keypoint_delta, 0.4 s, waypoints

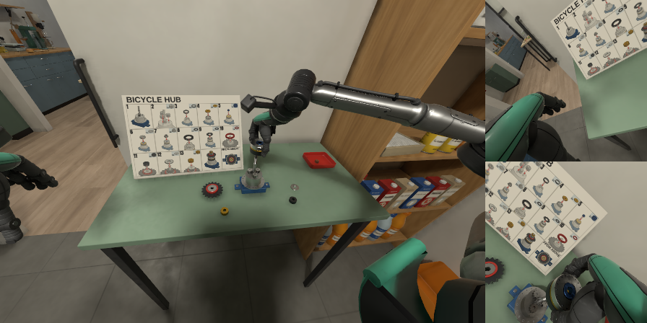R 68 272 435, 0 100 0, -34 0 94, 52, tips 15 13 124, 24 80 126, 6 81 125, -10 43 56, -22 41 51. L -354 254 178, 0 100 0, 41 0 -91, 96, tips 15 12 123, 21 -106 124, 4 -106 125, -13 -107 122, -28 -104 102. Base. Camera 448, 3 61 79, 100 -6 0

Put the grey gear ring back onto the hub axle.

R495507496494499512504500485t501523496i499488499m500489498r500500500l500500500 L500500500 B500500500
